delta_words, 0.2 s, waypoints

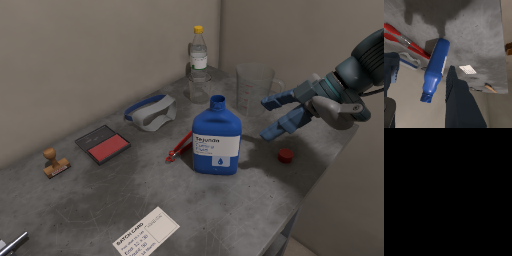R 156 391 451, -68 73 6, -9 0 -100, 90. Camera 548, -2 63 77, 100 3 0

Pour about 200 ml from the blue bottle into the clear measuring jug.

R left 8 up 3 near 5 tipleft 1 open 1
